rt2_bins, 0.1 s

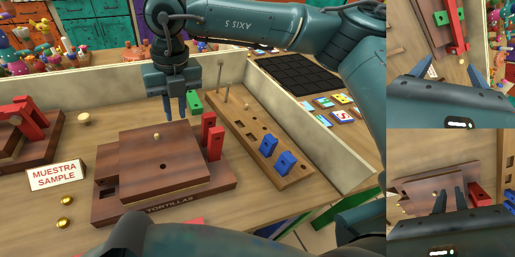R 431 -73 131, 0 0 -100, 2 -100 0, 21. L 454 299 230, 51 9 -86, 76 -50 41, 86. Base. Head -16 46. Camera 107 -22 412, 67 -20 -71, -28 -96 0

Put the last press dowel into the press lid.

0 135 107 126 129 128 130 185 128 128 128 128 128 128 56 128 128 128 128 128
